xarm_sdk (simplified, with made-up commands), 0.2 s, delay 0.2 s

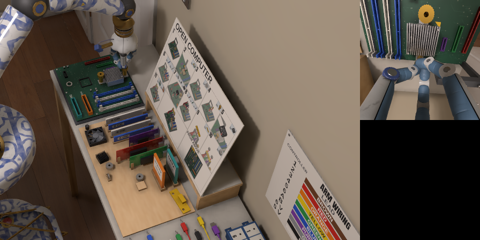R 582 198 78, 0 0 -100, 41 91 0, 0, tips 0 -3 144, 10 -6 144, 6 6 141. Base. Camera 121 -1083 1516, 29 55 -78, 91 -40 6
arm.set_servo_cartesian([581.7, 198.3, 77.7, 179.9, 0.1, 155.7])
arm.set_gripper_position(0)
arm.move_thumb(0.0, -3.2, 144.3)
arm.move_index(10.5, -6.0, 144.2)
arm.move_middle(6.3, 6.0, 141.2)
base.move(0.0, 0.0, 0.0)

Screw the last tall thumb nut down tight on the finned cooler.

arm.set_servo_cartesian([581.3, 199.0, 71.3, 180.1, 0.1, 100.2])
arm.set_gripper_position(283)
arm.move_thumb(0.0, 24.8, 123.7)
arm.move_index(-29.3, -17.5, 111.5)
arm.move_middle(29.8, -16.5, 113.4)
